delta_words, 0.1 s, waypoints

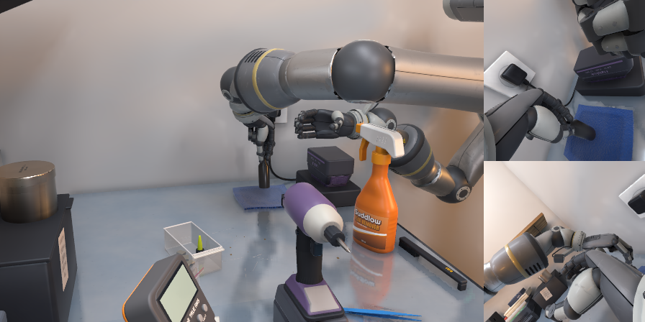R 148 209 916, -44 -3 -90, -89 -9 45, 51, tips 13 4 104, 17 68 105, 3 67 105, -10 68 102, -23 70 92. L 50 313 1027, 0 100 0, -48 0 -88, 4, tips 13 -31 105, 20 -48 105, 6 -47 106, -8 -36 47, -18 -35 43. Camera 413, 0 30 95, 100 0 0

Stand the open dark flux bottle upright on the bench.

R down 1t500500500i500500499m500499500r500499500l500499500 L left 1 down 7 near 3 tipaway 2 tipleft 2 close 4t501489497i499505498m500506497r500501501l501501501
